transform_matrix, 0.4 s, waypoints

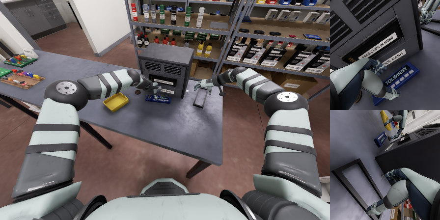R 675 -275 62, 24 -8 -97, 42 91 4, 81, tips 12 -10 103, 18 89 104, 3 90 105, -10 90 102. L 650 24 69, -6 -26 -96, -98 19 1, 61, tips 13 -2 105, 18 -76 106, 3 -76 105, -10 -77 102. Base. Camera 131 -4 570, 61 -2 -79, -4 -100 0
right matrix: -0.873 0.422 0.245 0.675 0.416 0.906 -0.075 -0.275 -0.254 0.036 -0.967 0.062; gripper: 0.081; thumb: 0.012 -0.010 0.103; index: 0.018 0.089 0.104; middle: 0.003 0.090 0.105; ring: -0.010 0.090 0.102
left matrix: -0.180 -0.982 -0.055 0.650 -0.948 0.188 -0.258 0.024 0.264 0.006 -0.965 0.069; gripper: 0.061; thumb: 0.013 -0.002 0.105; index: 0.018 -0.076 0.106; middle: 0.003 -0.076 0.105; ring: -0.010 -0.077 0.102
base: 0.000 0.000 0.000

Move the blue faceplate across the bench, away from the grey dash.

right matrix: -0.873 0.422 0.245 0.676 0.416 0.906 -0.075 -0.275 -0.254 0.036 -0.967 0.062; thumb: 0.012 -0.008 0.104; index: 0.018 0.087 0.105; middle: 0.003 0.088 0.105; ring: -0.010 0.088 0.102
left matrix: -0.182 -0.982 -0.047 0.660 -0.950 0.188 -0.249 0.021 0.253 -0.001 -0.967 0.042; gripper: 0.059; index: 0.018 -0.077 0.106; middle: 0.003 -0.075 0.105; ring: -0.010 -0.075 0.102
